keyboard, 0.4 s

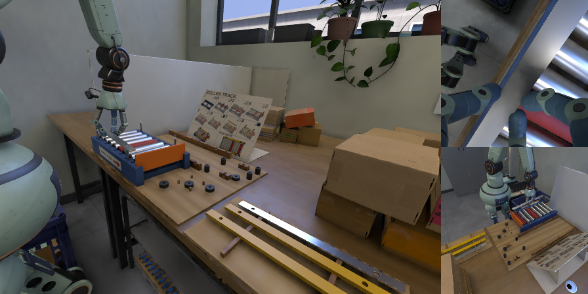R -379 225 707, -14 99 0, 66 9 75, 18, tips 0 -23 147, 10 10 144, -11 10 143. Base. Camera 1108, 2 34 94, 100 -6 0

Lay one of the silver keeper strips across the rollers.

> a1 f1 w2 x15
